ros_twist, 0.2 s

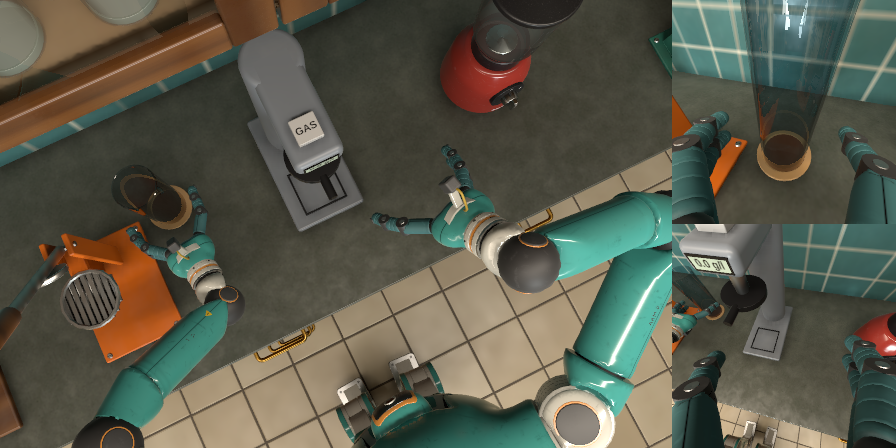R 480 -166 1210, 69 18 -70, 26 -97 0, 126, tips 0 -75 145, 12 74 146, -12 74 147. L 675 243 978, 92 20 -33, 21 -98 1, 121, tips 0 70 146, 12 -68 147, -12 -68 146. Camera 376 21 2043, 13 -6 -99, -44 -90 0

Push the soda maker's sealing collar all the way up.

right_twist: {linear: {x: 0.000, y: 0.000, z: 0.000}, angular: {x: 0.00, y: 0.00, z: 0.00}}
right_gripper: {position: 0.126}
right_thumb: {thumb_x: 0.000, thumb_y: 0.000, thumb_z: 0.000}
right_index: {index_x: 0.000, index_y: 0.000, index_z: 0.000}
right_middle: {middle_x: 0.000, middle_y: 0.000, middle_z: 0.000}
left_twist: {linear: {x: -0.112, y: -0.024, z: 0.053}, angular: {x: -0.12, y: 0.50, z: 0.00}}
left_gripper: {position: 0.123}
left_thumb: {thumb_x: 0.000, thumb_y: 0.000, thumb_z: 0.000}
left_index: {index_x: 0.000, index_y: 0.000, index_z: 0.000}
left_middle: {middle_x: 0.000, middle_y: 0.000, middle_z: 0.000}
